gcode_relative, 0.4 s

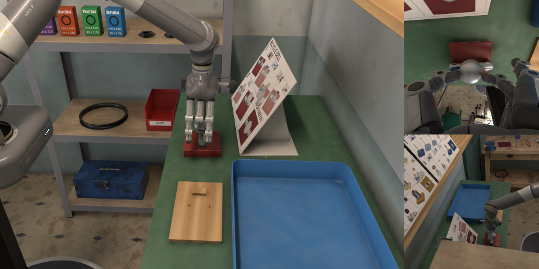R 581 290 920, 0 1 -100, -10 -99 -1, 44, tips 0 -37 159, 30 94 177, 0 31 160, -30 95 176. Camera 590 -733 1517, -1 85 -53, 100 1 0

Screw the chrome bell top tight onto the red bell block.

G91 G1 X-1.0 Y0.5 Z0.1 A-0.2 B0.2 C-49.6 S29.3
